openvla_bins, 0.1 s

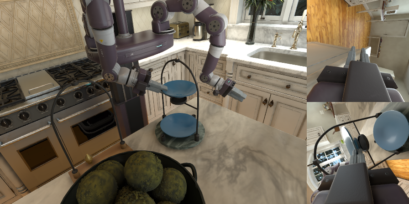R 43 -52 754, 93 30 20, -37 80 48, 5. L 478 -24 974, 81 55 -21, 14 -52 -84, 18. Base. Camera 587, -10 -85 -51

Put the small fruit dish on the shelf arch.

128 129 129 128 128 127 1 128 128 128 128 128 128 50 128 128 128
